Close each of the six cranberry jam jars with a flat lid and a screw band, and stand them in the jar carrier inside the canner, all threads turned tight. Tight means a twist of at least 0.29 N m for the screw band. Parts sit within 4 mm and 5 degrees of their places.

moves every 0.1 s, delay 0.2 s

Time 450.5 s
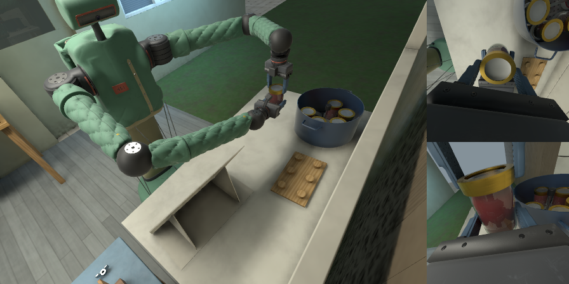C545 R556659472562514577578500438068e415628367 L553643469499600500566501425071e536608592

L498499500500556500500
L498499500500556500500e502497497
L499500500500556500500
L499499500500556500500
L499499500500556500500
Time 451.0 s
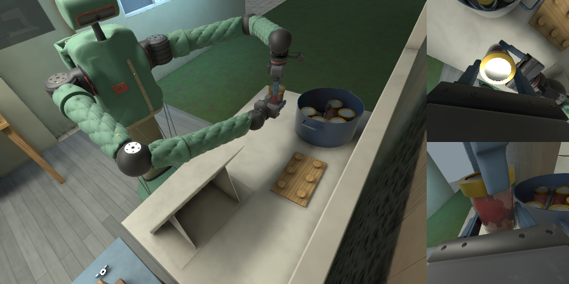C545 R556659472562514578578500438068e415627367 L553644469500600500467500406071e536607592

L498499500500556499500
L498499501500556499500e501499498
L499500501500557499500
L499499500500556500500
L499499500501555499500e502499496
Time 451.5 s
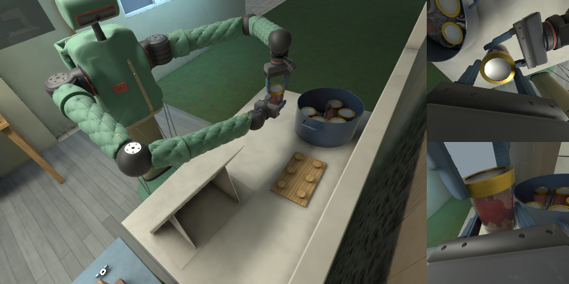C545 R556659472562514578578500438068e415628367 L553644469500600499400500492071e536608592

L499500500500557499500
L499499500500557499500
L499499501500556499500
L499499500500556499500e501499498
L499499500500557500500
